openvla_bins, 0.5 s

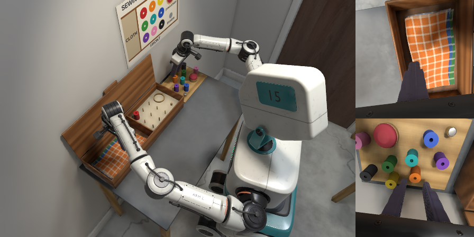R -15 -262 1438, -23 44 87, -55 67 -49, 35. L -231 123 1107, -1 58 81, -83 -46 31, 0. Base. Camera 1107, 1 -58 -81

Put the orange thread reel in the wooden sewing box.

128 131 133 128 128 128 70 128 128 128 128 128 128 0 128 128 128
